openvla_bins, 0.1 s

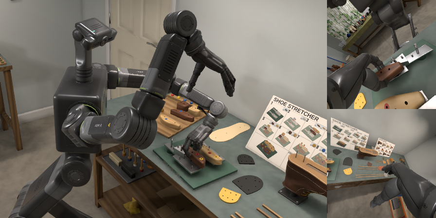R 136 -59 1067, -6 88 47, 100 3 7, 96, tips 15 -12 123, 21 106 124, 4 106 125, -13 107 122, -28 104 102. L 134 192 1621, -9 90 43, 82 -18 55, 37, tips 15 -21 124, 24 -73 125, 7 -73 125, -10 -43 56, -22 -42 51. Base. Camera 1022, 6 -88 -47

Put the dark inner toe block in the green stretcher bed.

128 128 128 128 128 128 255 128 128 128 128 128 128 128 128 128 128 128 128 128 128 128 128 129 128 128 128 128 59 128 128 128 128 128 128 128 128 128 128 128 128 128 128 128 128 128 128
